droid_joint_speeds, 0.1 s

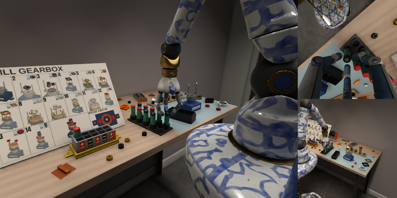R joints -25 17 -19 131 10 33 -32, 395 47 82, 0 0 -100, 86 50 0, 31, tips 0 -24 147, 20 12 147, -20 11 146. Torso joints 593. Base. Camera -84 436 332, 81 -50 -30, -52 -85 2

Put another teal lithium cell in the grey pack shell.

[0.01, 0.01, 0.01, 0.01, 0.01, -0.03, -0.01, 0.79, 0.000, 0.000, 0.000, 0.000, 0.000, 0.000, 0.000, 0.000, 0.000, 0.000, 0.000, 0.000, 0.00]
